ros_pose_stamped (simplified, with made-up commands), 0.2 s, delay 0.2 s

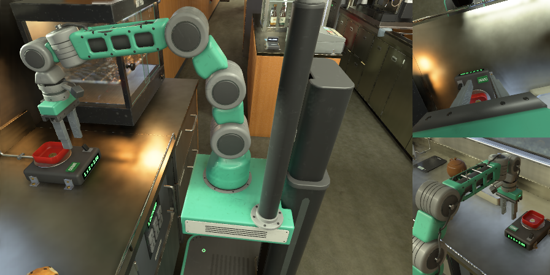R 539 47 1052, 0 0 -100, 0 100 0, 48. Camera 49 654 1517, 10 -82 -57, -99 -12 0
pose: {position: {x: 0.5393, y: 0.0465, z: 1.0521}, orientation: {x: 0.000, y: 1.000, z: 0.000, w: 0.002}}
gripper: {position: 0.0479}

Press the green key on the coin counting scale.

pose: {position: {x: 0.5391, y: 0.0469, z: 1.0529}, orientation: {x: 0.000, y: 1.000, z: -0.001, w: -0.001}}
gripper: {position: 0.1014}
